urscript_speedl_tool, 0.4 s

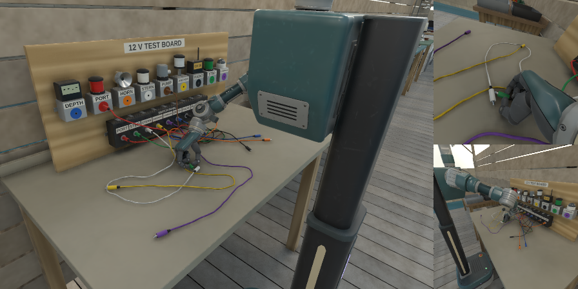R -71 559 880, 21 92 -33, -84 0 -54, 0, tips 18 35 106, 18 57 107, 7 43 69, -9 40 61, -20 40 55. Base. Camera 557, 2 46 89, 100 -5 0

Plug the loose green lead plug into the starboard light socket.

speedl(in_tool([0.000, 0.000, 0.000, 0.00, 0.00, 0.00]), a=5)
rq_move(255)
set_thumb([-0.001, -0.013, 0.006])
set_index([-0.002, 0.011, 0.009])
set_middle([0.000, 0.000, -0.012])
set_ring([0.000, 0.003, -0.008])
set_little([-0.003, 0.002, -0.007])
set_base([0.000, 0.000, 0.000])
